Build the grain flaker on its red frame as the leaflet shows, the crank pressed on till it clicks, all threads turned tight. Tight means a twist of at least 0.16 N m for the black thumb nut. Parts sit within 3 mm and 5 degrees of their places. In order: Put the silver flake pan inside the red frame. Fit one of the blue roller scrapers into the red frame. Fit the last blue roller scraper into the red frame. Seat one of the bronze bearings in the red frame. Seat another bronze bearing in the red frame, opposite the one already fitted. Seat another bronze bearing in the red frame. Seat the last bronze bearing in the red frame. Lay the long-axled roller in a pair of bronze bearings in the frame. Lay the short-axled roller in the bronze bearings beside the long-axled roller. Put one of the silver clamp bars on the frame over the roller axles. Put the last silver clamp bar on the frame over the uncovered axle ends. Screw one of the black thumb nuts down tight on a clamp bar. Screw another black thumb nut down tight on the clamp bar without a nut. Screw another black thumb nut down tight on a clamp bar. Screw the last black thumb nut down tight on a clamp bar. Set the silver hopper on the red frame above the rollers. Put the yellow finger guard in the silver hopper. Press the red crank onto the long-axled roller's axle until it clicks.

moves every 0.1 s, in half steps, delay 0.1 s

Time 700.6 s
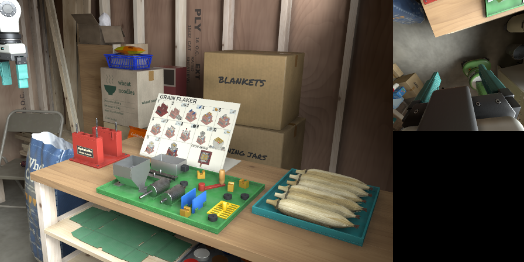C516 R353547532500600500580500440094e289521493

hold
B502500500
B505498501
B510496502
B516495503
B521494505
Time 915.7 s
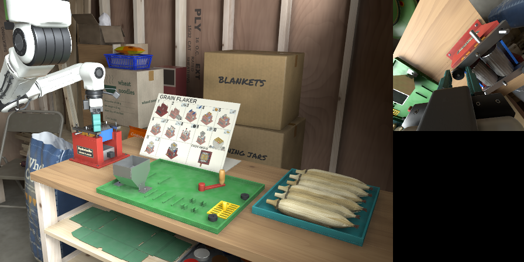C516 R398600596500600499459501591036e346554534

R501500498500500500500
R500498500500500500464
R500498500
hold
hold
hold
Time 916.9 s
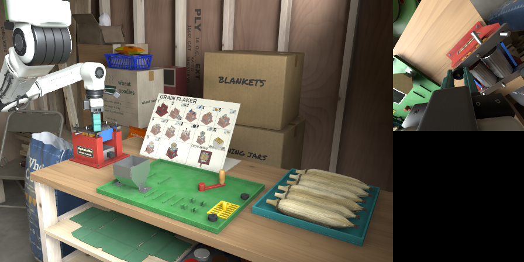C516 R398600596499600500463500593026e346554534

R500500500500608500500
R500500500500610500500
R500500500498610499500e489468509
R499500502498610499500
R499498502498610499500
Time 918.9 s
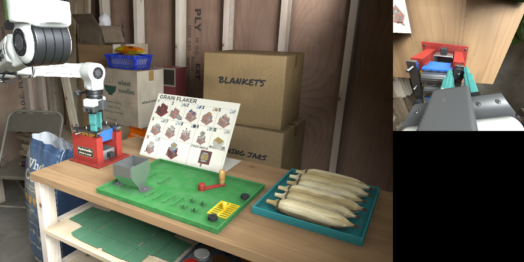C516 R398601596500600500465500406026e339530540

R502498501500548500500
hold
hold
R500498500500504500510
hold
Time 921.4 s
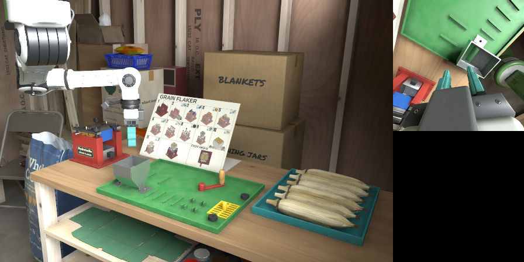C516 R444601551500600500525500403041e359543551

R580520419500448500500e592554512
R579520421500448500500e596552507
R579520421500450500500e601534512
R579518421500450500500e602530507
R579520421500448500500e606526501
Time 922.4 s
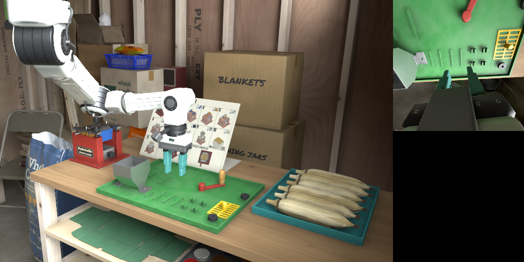C516 R486612510499600500593501462041e412562552

R579520421498450499500e593538446
R579522423498448499500e589536438
R578528425501450498500e582530434
R570534431501456498500e568526437
R558538442501462498500e552522444
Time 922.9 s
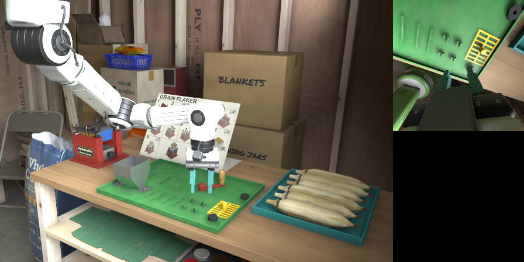C516 R506619490499600500600501507041e437570538

R538540463501474498500e530518461
R522536481501486498500
R508522494
hold
hold
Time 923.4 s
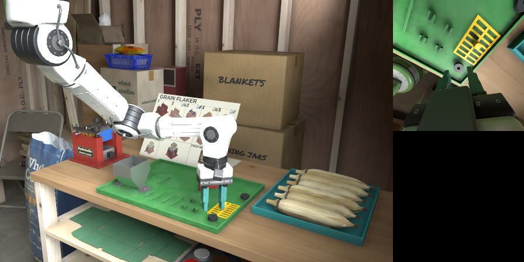C516 R513627483499600500597501523041e445574529

hold
R500510500
R500524500
R500530500
R500528500
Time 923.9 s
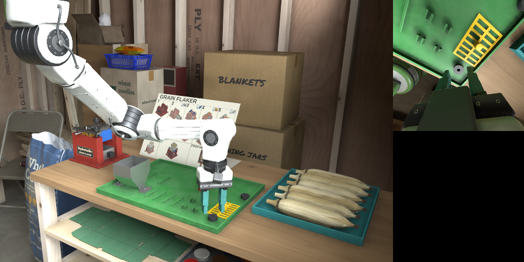C516 R513630483500600500597500523041e444575528

R501526498
R501522498
R500512500501500498500
hold
hold
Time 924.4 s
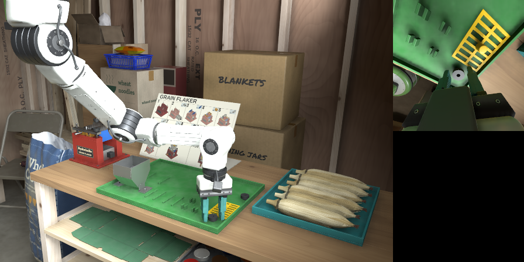C516 R513635483500600500597500523041e443577527

hold
R500500500500500500460
hold
hold
hold
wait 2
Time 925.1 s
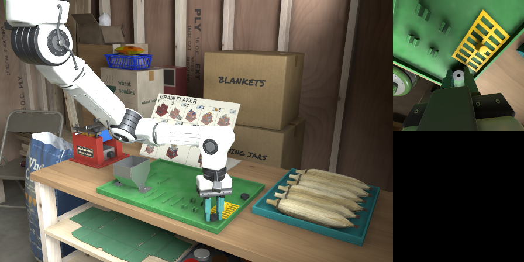C516 R513635483501600500597499523026e443577527

hold
hold
R500478500
R497456503e506484514
R486434519500496500500e496478528
R472426538499494502500e479480538
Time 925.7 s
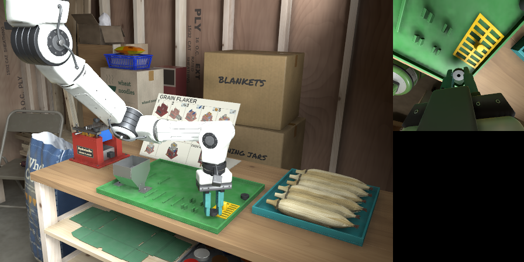C516 R513629484501600500597499523026e443576528

R456432560499490502500e457484548
R445448576500488500500e442470564
R438462586500486500500e428466569
R434472591499484502500e422458569
R432478591499484502500e415464557
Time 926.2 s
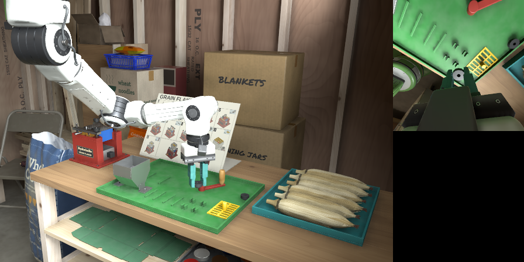C516 R500615501501600500594499533026e431569542

R432480593499484502500e409474542
R432482591499486502500e406482529
R434482591499486502500e408484523
R434480591500484500500e410480518
R434480591500484500500
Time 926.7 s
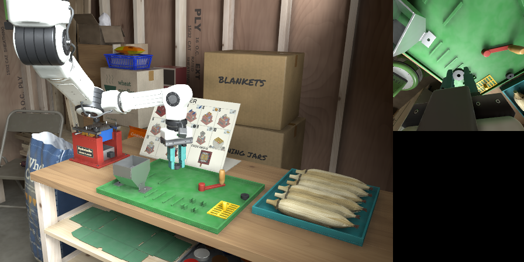C516 R483610525501600499589500545026e407562552

R432480591502486501500
R434480591501486502500
R435480589499484502500e425474501
R435482589500484500500e427470500
R434482591500486500500
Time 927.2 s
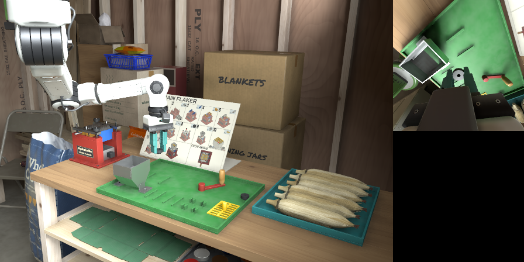C516 R465605549500600499582500557026e385557554

R434480591500486500500
R434480591500484500500
R433480589502484501500e450472494
R435480589502486501500e457468498
R434480591500486500500e463472498
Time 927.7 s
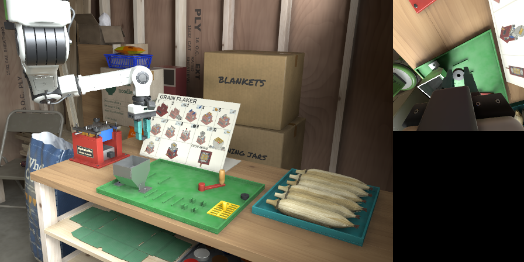C516 R448600572501600500574500568026e369551552

R434480591500484500500e470476497
R434480591502484501500e475474499
R435480589502486501500e480470503
R435482589500486500500
R432482591500484500500
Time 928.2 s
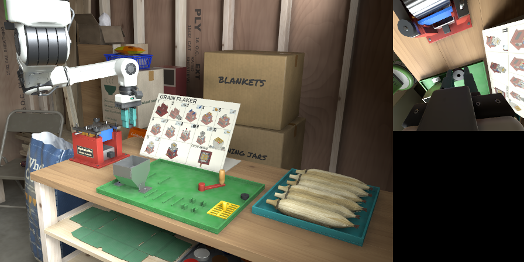C516 R430595596501600500564500577026e361544552

R435484589502484501500
R438488584502486501500
R445494576501488502500e507474512
R462506553501492502500e509482511
R478516531502496501500
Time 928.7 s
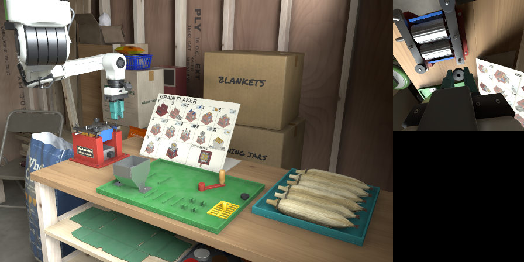C516 R414592618500600500554500584026e361538554

R492516512
hold
hold
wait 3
R500502500
R501506498
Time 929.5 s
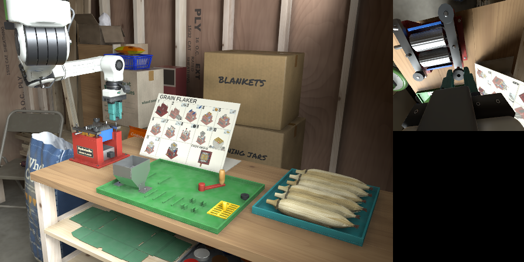C516 R413595620500600500553500585026e362537555

R501508498
R500508500500498500500
R498508499
R500508500
R500510500
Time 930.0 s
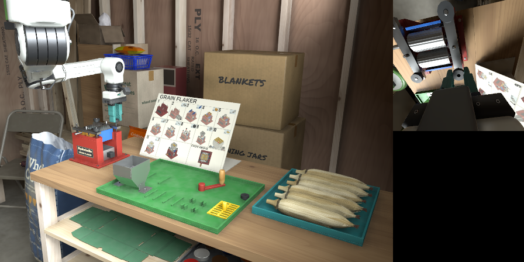C516 R413597620500600500552500585026e363539554

R500512500
R501510498
R501508498
hold
hold
R500504500500546500500
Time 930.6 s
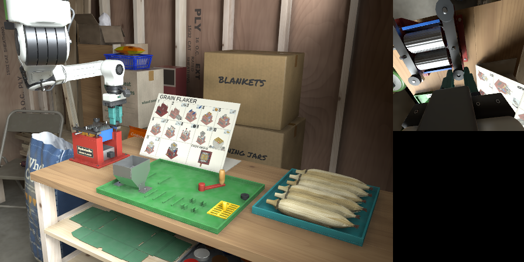C516 R413599620500600500552500585026e363540554

R500504500500590500500e497488503
R500504500500610500500
R500504500500612500500
R498504499500612500500e498484506
R498504499500614500500
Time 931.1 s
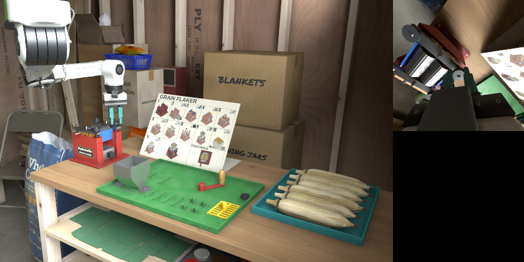C516 R413599620500600500595500531026e362538555

R498504499500614500500
R498502499500612500500
R498502499500612500500e499488504
R498502499500614500500
R498502499500614500500
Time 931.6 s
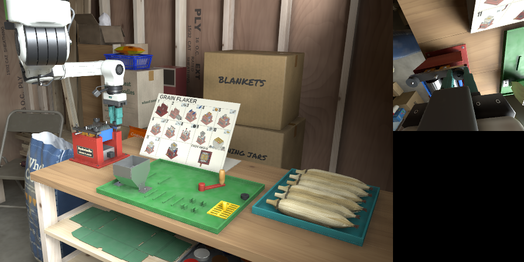C516 R413599620500600500577500437026e362534555

R498502499500612500500e498490501
R498502499500612500500
R498502499500612500500
R498502499500614500500e501490504
R498502501500614500500
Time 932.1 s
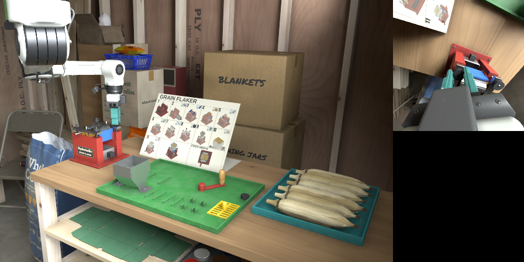C516 R413600620500600500488500401026e362532556

R498502501500612500500
R498502501500612500500e499492502
R498502501500612500500
R498502501500614500500
R498502501500614500500e498492499
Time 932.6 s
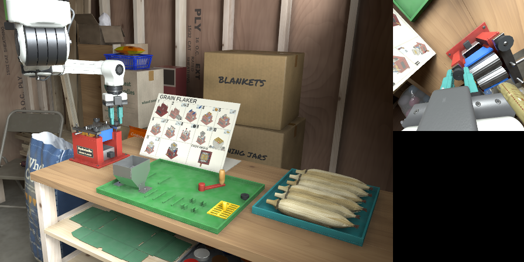C516 R413600620500600500410500457026e362530557

R498502501500606500500
R498502501500568500500
hold
hold
hold
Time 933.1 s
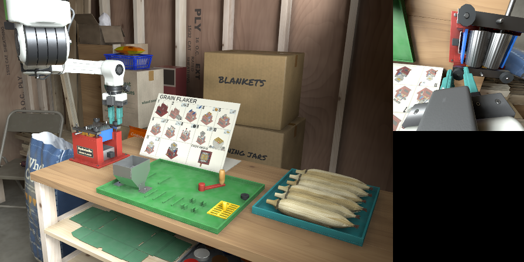C516 R413600620500600500403500526026e361529557

R499502502500500500510
hold
hold
hold
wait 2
R500498500500492500500
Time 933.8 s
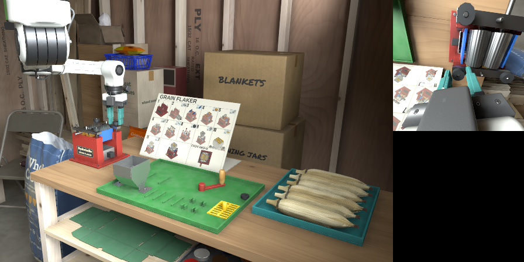C516 R413600620500600500403500526036e362529557

R500500500500478500500
R501500498500450500500
R501500498500416500500e500500500
R500500500500394500500
R500500500499388502500
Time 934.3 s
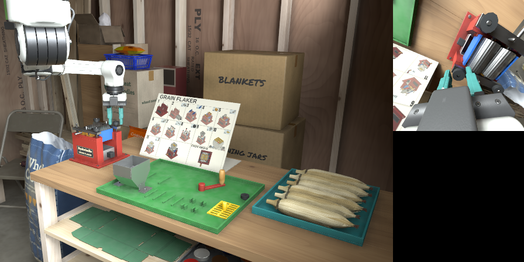C516 R413600620500600500402500481036e362530557

R500500500499386502500e501506498
R500498500500386500500
R500498500502386501500
R501500498499386502500e501506498
R501500498499386502500
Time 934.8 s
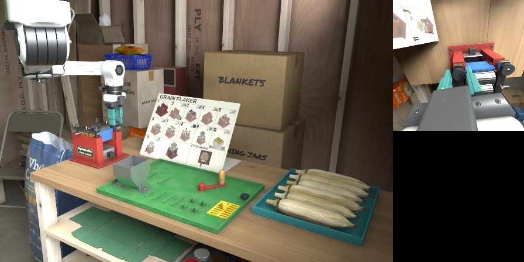C516 R413600620500600500465500406036e362532556

R500498500500384500500
R500498500500384500500e501508498
R500500500500386500500
R500500500501386502500
R501500498499386502500e502506499
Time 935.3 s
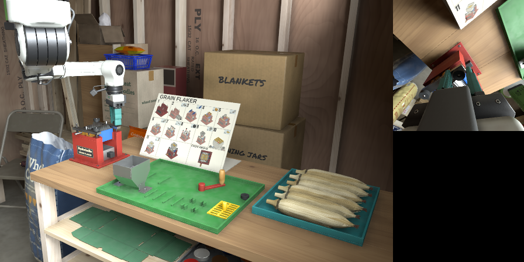C516 R413600620500600500563500422036e362534556

R500498500500386500500
R500500500500386500500
R501500498500386500500e501514496
R500500500500386500500
R498498499500386500500e501508498
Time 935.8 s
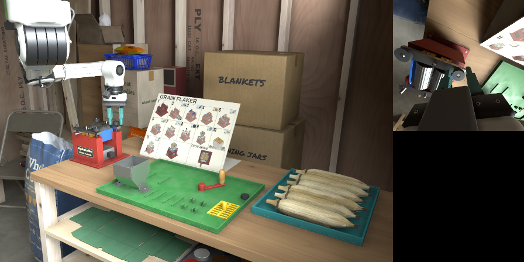C516 R413600620500600500599500514036e363537555

R501500498499386502500
R500498500499386502500
R500500500500384500500e503514497
R500500500502384501500
R501500498502386501500
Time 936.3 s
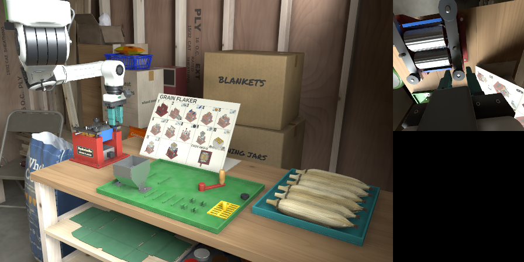C516 R413600620500600499539501592036e363540554

R502500499500386500500e505514497
R500498500500386500500
R500498500499410502500
R500500500500454500500
R500500500
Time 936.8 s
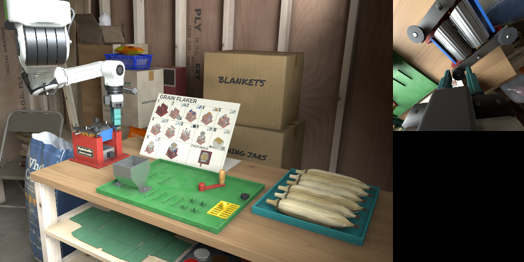C516 R413600620500600499451501587036e365544553

hold
R501498498500502500464
hold
R500500500
hold
